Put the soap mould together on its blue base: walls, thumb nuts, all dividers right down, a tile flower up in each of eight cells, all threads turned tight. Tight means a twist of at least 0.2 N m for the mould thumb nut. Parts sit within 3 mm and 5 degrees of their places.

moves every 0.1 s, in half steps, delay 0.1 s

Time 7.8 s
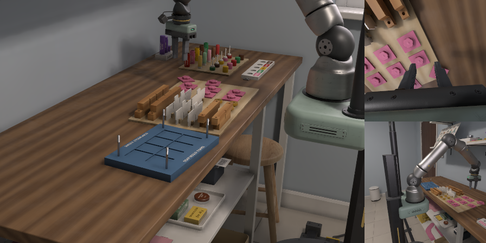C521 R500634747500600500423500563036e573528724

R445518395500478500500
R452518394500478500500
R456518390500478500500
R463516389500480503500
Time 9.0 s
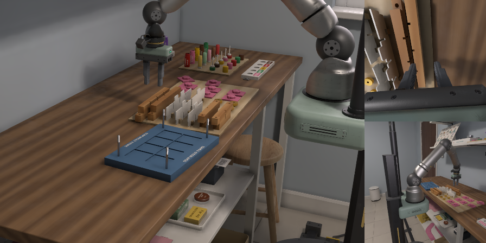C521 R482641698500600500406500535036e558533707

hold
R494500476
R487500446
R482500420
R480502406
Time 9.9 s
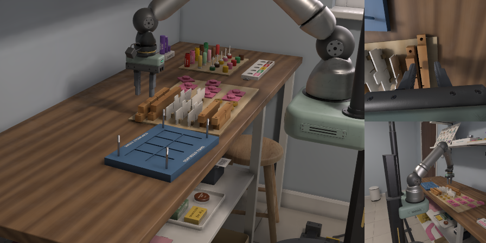C521 R476644669500600500406500535036e548539693

R497542489
R499530499
R499516501
R500506500
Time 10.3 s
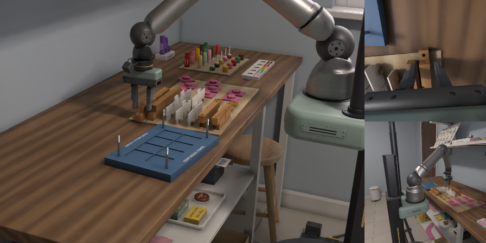C521 R475653667500600500406500535036e546543692

hold
R500500500500500500464
hold
hold
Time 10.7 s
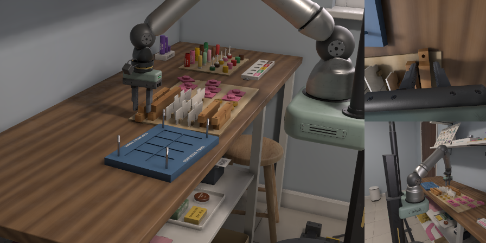C521 R475653667500600500406500535019e546543692

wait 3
R499500501
R494498503
R490498504
R490500504
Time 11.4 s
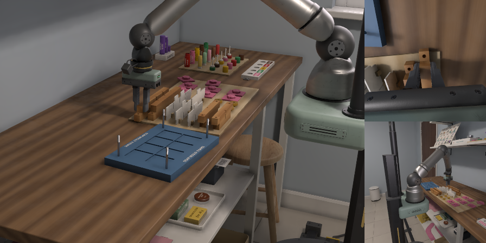C521 R474653668500600500406500535019e545544692

R490500504
R491500503500498500517
R494500503
hold
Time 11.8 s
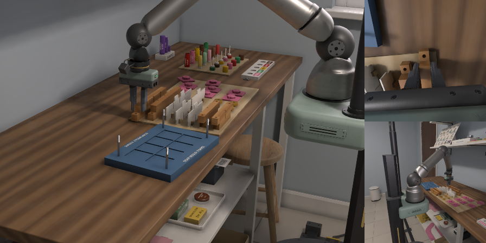C521 R472653668500600500406500534036e544545692

hold
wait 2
R508500520
R517500544
R522498561
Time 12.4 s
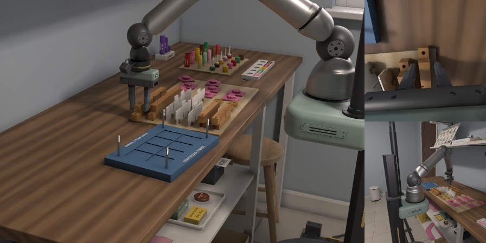C521 R474653673500600500406500534036e546543695

R525498564
R525500564500502500500
R521498560
R517500544
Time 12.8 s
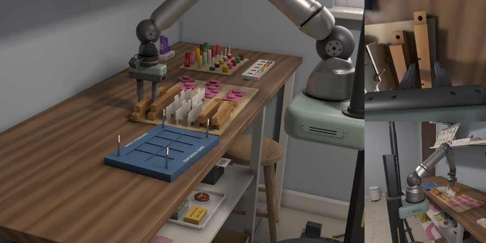C521 R480653687500600500406500535036e550540702

R511500529
R505500514
hold
hold
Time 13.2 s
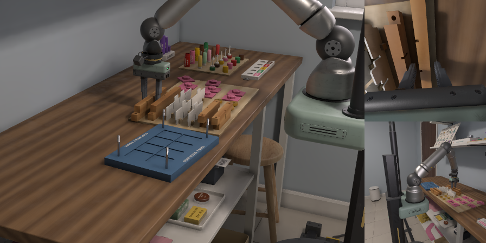C521 R481653691500600500406500535036e552539704

hold
R500504500
R499508499
R499508499
R500506500
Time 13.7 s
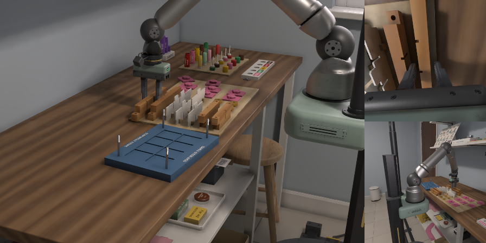C521 R481654691500600500406500535036e551540704

hold
hold
R500500500500500500464
hold
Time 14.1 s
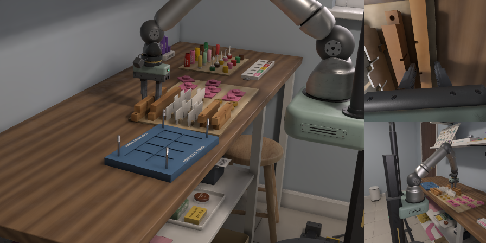C521 R481654691500600500406500535035e551540704

hold
hold
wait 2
R500474500
R500444500
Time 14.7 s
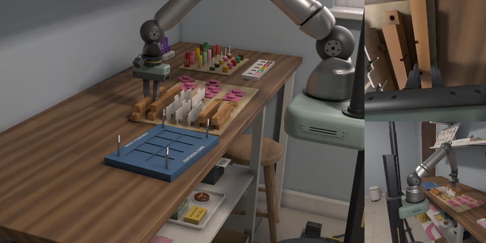C521 R481654691500600500406500535019e552539704

R500412500
R500396494
R499396470
R499410441500502500500
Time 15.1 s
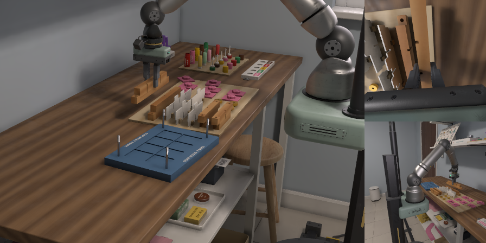C521 R481634690500600500406500535019e559530702

R498438411500504500500e508484465
R497462392500506500500
R497482387
R498492381500504500500
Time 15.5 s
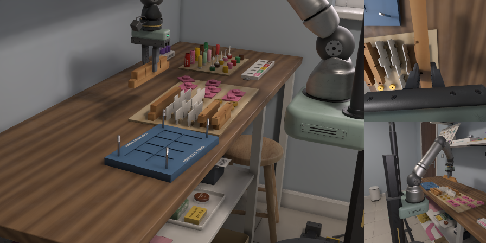C521 R480622669500600500407500538019e559528692

R498500381500506500500
R496500382500506500500
R497500384500506500500
R497500384499504501500
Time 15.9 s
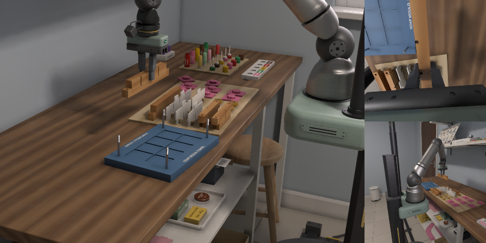C521 R480621643500600501409500542019e555532679

R499506385499504501500
R500514395500504500500
R499532424500504500500
R498546455
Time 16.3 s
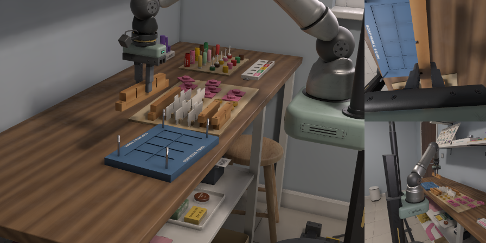C521 R480624619500600501411500545019e550539666

R499542479
R500530494
R501516501
hold
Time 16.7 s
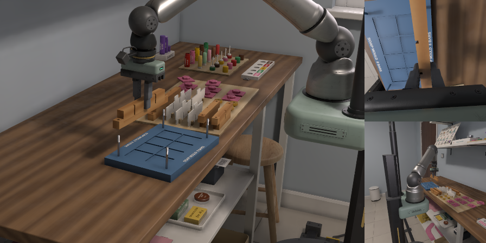C521 R479632614500600500411500545019e548542664

R500498500
hold
hold
hold
R499508499500500497500
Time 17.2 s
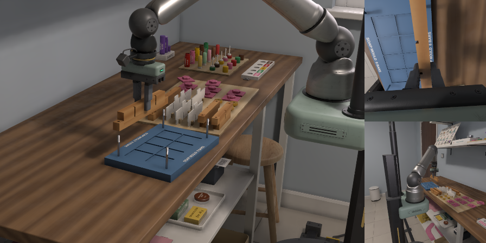C521 R479633615500600500411500545019e548542664

R500516497502500493500
R500518497
R499514499
R500512500
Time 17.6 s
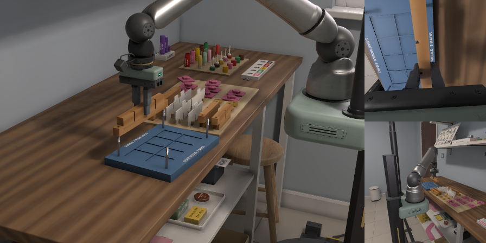C521 R479636614503600501411502545019e546545663

R500514500
R500518500
R499522499
R500520500
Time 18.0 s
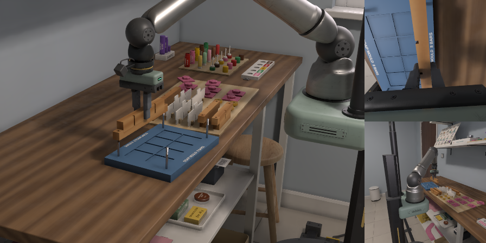C521 R479640614503600501411502545019e545547663

R500524500
R500528500500500503500
R500530500
R500530500497500503500
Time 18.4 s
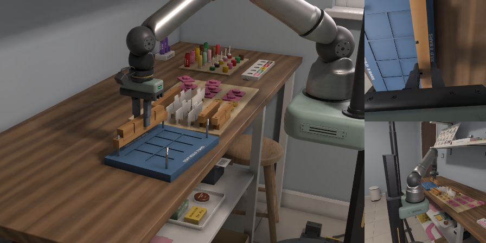C521 R479646614502600501411501545019e544548662

R499528501497500503500
R500518503
R500514500
R500510500
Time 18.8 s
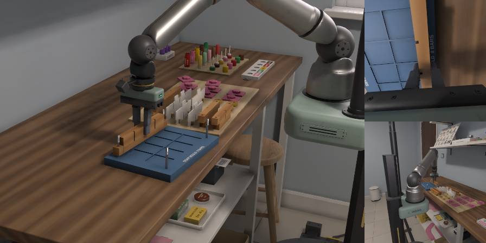C521 R479651614500600500411500545019e543550663

hold
R500502500
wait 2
R500502500499500501513
hold
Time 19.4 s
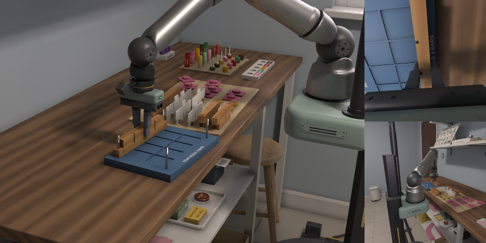C521 R479651614500600500411500545022e543550662

hold
hold
hold
hold
R500476500
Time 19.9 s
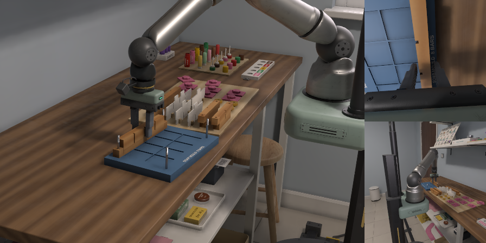C521 R479652614500600500411500545032e543550662

R500448503
R501420510
R504412524
R511436558500498500500
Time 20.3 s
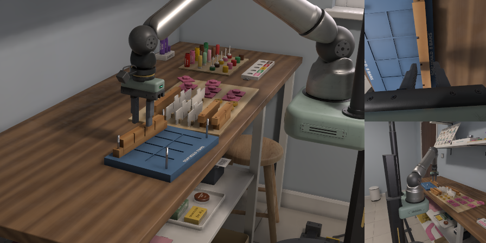C521 R479638616500600500411500545032e547542666

R517468594501496499500
R520488611500496497500
R520496614500494500504
R520500614500494500500
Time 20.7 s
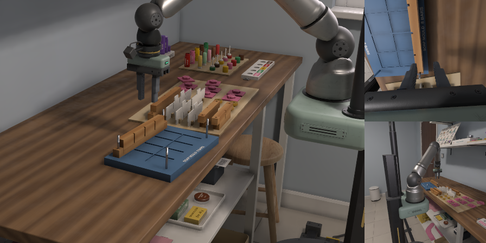C521 R484632640500600500409500542036e554532679

R521500612500496500500
R520500611500496500500e527478563
R520500611501494499500
R520500614501494499500
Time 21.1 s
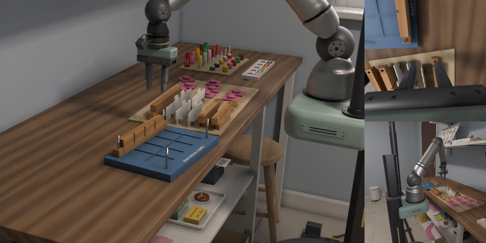C521 R488632662500600500408500539036e561526693

R521502612500496500500
R518504609500496500500
R517512599500496500500
R511532567
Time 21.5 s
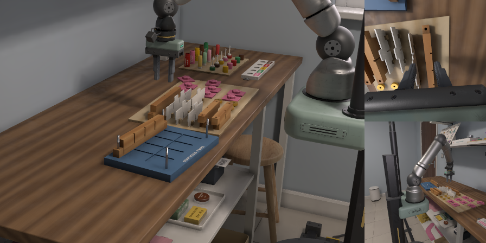C521 R492632686500600500407500536036e567524704

R506548533501498499500
R501546510
R500532503
R500516500
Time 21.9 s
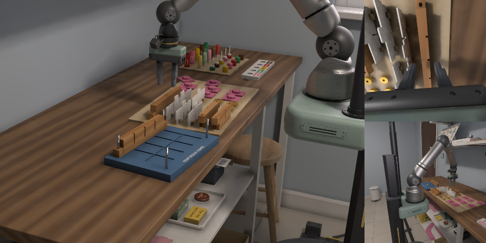C521 R493641693501600500406500534036e563528706

hold
hold
hold
R500516500
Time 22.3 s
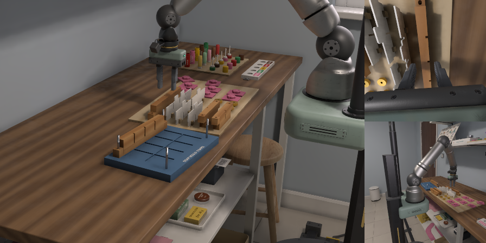C521 R493643693500600500406500534036e563528706

R500534500
R500542500
R500540500
R500532500
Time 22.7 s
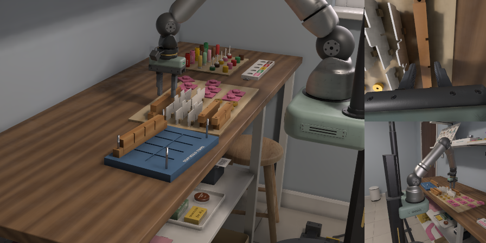C521 R493651693500600500406500534036e559532706

R500522500
R500512500
R500506500
hold
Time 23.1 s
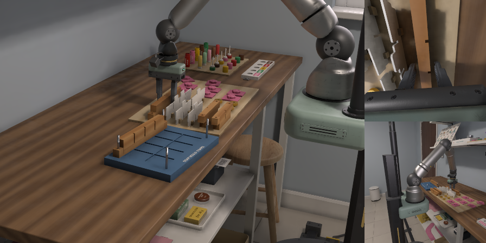C521 R493654693500600500406500534036e557533707

hold
R500500500500500500464
hold
hold
hold
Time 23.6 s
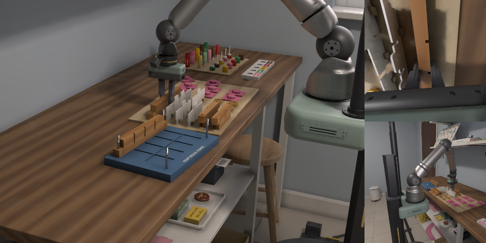C521 R493654693500600500406500534019e557533707

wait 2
R500474500
R500446500
R500416500
R500396497
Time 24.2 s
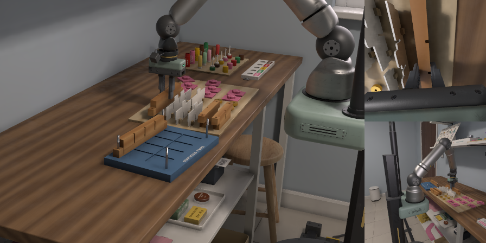C521 R494646693500600500406500534019e563528706

R503392480
R508404459500502500500
R513436427
R518468400500504500500
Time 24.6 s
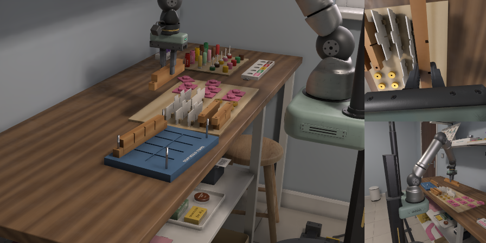C521 R495624687500600500407500535019e572519700

R520488387500504500500
R521496386500504500500
R521500386499504499500
R521500386499504499500
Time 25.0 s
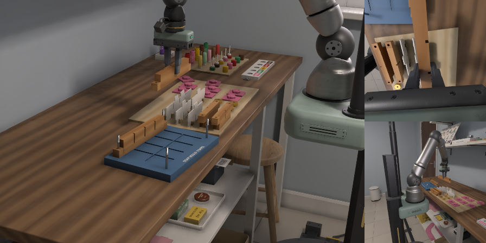C521 R499622662500600501408500538019e572518690

R523500387499504501500
R523500387499504501500
R521500386500504500500
R520500385500504500500
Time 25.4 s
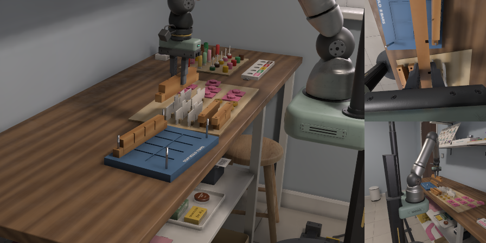C521 R504622636500600500409500541019e569519679

R521498386
R521500389500504500500
R521504392
R520512399500502500500
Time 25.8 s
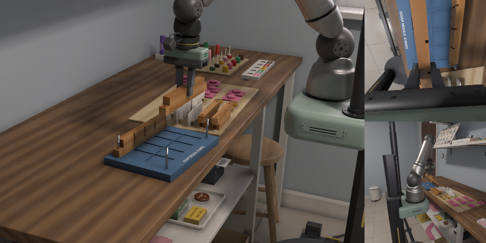C521 R509622611500600501410500544019e565524666

R512530431499502501500
R507546466
R503544489
R500532497499500499500
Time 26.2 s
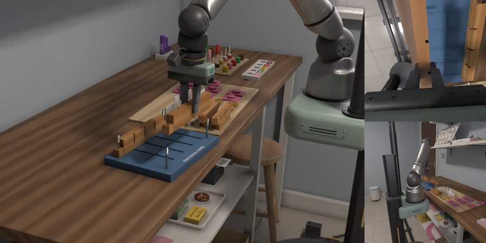C521 R512630598500600500411500545019e561529659

R499516501
R500504503
hold
hold
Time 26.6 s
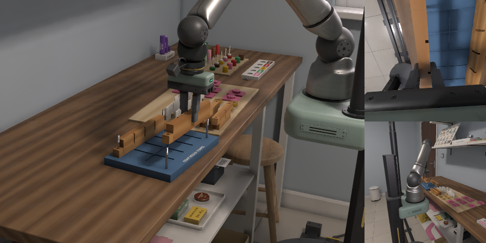C521 R512633598500600500411500545019e560529659

R500504500500500503500
R500510500498502507500
R500512500
R500512500
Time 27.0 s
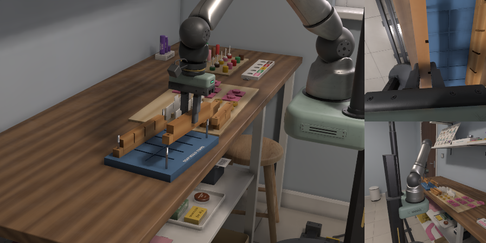C521 R512635598497600499411498546019e561529659

R499512501
R500512500
R500514500
R501518501
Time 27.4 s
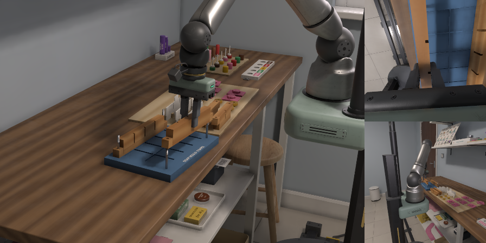C521 R511638598497600499411498546019e560530658

R501520501
R501524499
R500530497500500497500
R501532499
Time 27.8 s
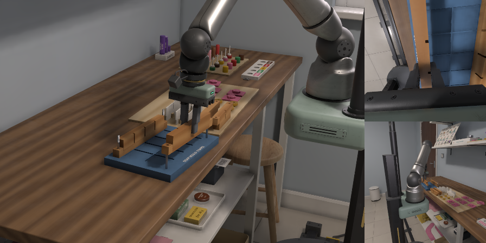C521 R512643598497600499411498545019e558533657

R500528500500500497500
R501526499502500496500
R500520497
R500514500
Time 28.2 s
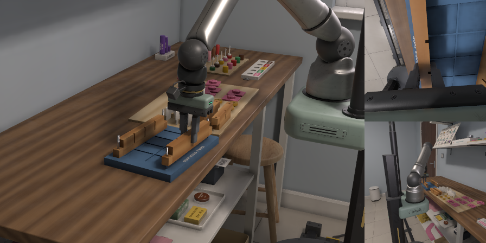C521 R511649598500600500411500545019e555537655

R501508501
R500506500
hold
hold
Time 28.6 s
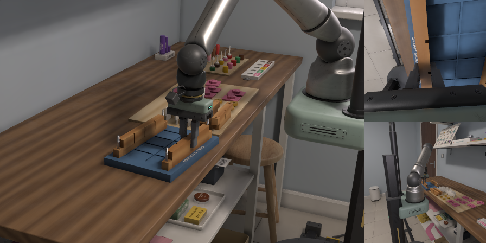C521 R511651598500600500411500545019e554537655

R500502500500500500513
hold
hold
hold
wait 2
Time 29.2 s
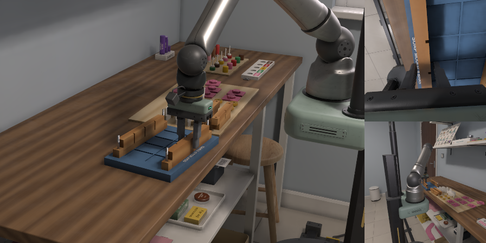C521 R511651598500600500411500545032e554537655

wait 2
R500472500
R501442501
R504416507
R508406520e536454538
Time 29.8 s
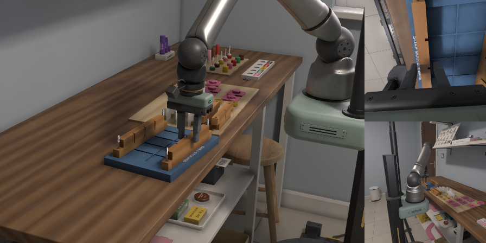C521 R512643598500600500411500545032e559532658

R523428556500496500500
R536462593500494500500
R542486609500494500500
R545496612501494499504
